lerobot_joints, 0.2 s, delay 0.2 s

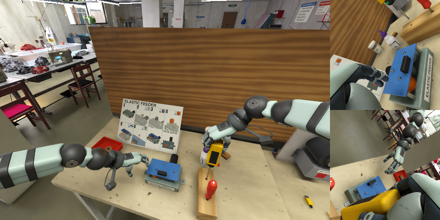R joints 144 17 15 89 -27 -58 -74, 490 -110 279, 1 0 -100, -17 98 0, 32, tips 25 13 104, 12 59 105, 2 57 105, -10 54 101. L joints 122 69 48 128 28 5 -82, 445 183 137, 11 -13 -99, -68 71 -17, 65, tips 13 -1 105, 20 -78 106, 5 -79 105, -8 -34 55. Torso joints 782. Base. Camera 142 15 673, 81 14 -56, 17 -99 0
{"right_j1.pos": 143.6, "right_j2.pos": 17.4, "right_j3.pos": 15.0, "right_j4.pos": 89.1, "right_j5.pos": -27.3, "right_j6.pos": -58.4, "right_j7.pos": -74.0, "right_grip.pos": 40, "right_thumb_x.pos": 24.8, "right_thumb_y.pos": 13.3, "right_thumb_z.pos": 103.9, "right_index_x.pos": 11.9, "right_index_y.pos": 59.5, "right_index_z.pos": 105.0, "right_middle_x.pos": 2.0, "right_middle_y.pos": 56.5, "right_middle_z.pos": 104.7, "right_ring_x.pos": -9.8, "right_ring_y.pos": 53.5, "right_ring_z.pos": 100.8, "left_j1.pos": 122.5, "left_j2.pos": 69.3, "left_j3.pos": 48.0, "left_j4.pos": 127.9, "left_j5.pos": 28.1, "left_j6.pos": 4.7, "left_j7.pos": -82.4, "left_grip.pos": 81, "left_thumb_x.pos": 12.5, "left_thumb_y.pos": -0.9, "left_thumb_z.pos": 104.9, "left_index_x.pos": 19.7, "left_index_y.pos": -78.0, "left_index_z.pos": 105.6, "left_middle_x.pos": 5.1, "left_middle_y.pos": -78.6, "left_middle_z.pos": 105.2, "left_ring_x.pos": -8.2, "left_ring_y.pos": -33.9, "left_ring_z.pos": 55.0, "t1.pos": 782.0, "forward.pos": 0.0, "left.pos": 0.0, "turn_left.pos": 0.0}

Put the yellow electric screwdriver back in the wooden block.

{"right_j1.pos": 143.0, "right_j2.pos": 17.0, "right_j3.pos": 14.4, "right_j4.pos": 89.8, "right_j5.pos": -27.4, "right_j6.pos": -57.4, "right_j7.pos": -74.9, "right_grip.pos": 21, "right_thumb_x.pos": 16.2, "right_thumb_y.pos": 55.2, "right_thumb_z.pos": 86.9, "right_index_x.pos": 16.2, "right_index_y.pos": 34.3, "right_index_z.pos": 95.9, "right_middle_x.pos": 3.6, "right_middle_y.pos": 44.8, "right_middle_z.pos": 100.0, "right_ring_x.pos": -9.5, "right_ring_y.pos": 51.6, "right_ring_z.pos": 100.2, "left_j1.pos": 122.5, "left_j2.pos": 69.3, "left_j3.pos": 48.0, "left_j4.pos": 128.1, "left_j5.pos": 28.1, "left_j6.pos": 4.9, "left_j7.pos": -82.3, "left_grip.pos": 81, "left_thumb_x.pos": 12.6, "left_thumb_y.pos": -1.0, "left_thumb_z.pos": 104.9, "left_index_x.pos": 19.6, "left_index_y.pos": -78.6, "left_index_z.pos": 105.5, "left_middle_x.pos": 5.1, "left_middle_y.pos": -78.5, "left_middle_z.pos": 105.2, "left_ring_x.pos": -8.2, "left_ring_y.pos": -33.7, "left_ring_z.pos": 54.2, "t1.pos": 782.2, "forward.pos": 0.0, "left.pos": 0.1, "turn_left.pos": 0.0}
